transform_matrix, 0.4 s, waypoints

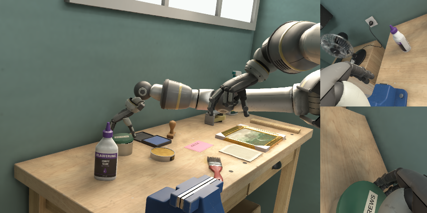R 746 -430 64, -14 3 -99, 99 -10 -14, 81, tips 13 -13 102, 18 88 104, 4 87 105, -10 83 102, -23 82 89. L 473 -29 284, 0 0 -100, -100 0 0, 81, tips 13 11 103, 20 -89 104, 5 -89 105, -8 -34 56, -18 -33 50. Camera 775 787 480, -14 -96 -23, -99 12 9
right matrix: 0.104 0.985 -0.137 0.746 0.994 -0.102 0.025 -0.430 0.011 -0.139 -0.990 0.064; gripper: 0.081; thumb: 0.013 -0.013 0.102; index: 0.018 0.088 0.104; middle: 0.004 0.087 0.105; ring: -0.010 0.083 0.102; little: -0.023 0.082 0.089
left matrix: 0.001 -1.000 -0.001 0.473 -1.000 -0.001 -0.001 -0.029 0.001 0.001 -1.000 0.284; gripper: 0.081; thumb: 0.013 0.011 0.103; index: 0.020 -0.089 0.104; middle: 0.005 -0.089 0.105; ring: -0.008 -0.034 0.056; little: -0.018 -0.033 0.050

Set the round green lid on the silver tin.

right matrix: 0.104 0.990 -0.093 0.742 0.995 -0.102 0.021 -0.431 0.012 -0.094 -0.995 0.061; gripper: 0.073; thumb: 0.011 -0.001 0.105; index: 0.017 0.080 0.107; middle: 0.004 0.080 0.105; ring: -0.011 0.080 0.103; little: -0.023 0.083 0.089
left matrix: 0.002 -1.000 0.000 0.473 -1.000 -0.002 -0.001 -0.030 0.001 0.000 -1.000 0.284; thumb: 0.013 0.010 0.103; middle: 0.006 -0.090 0.105; ring: -0.009 -0.033 0.055; little: -0.017 -0.033 0.050
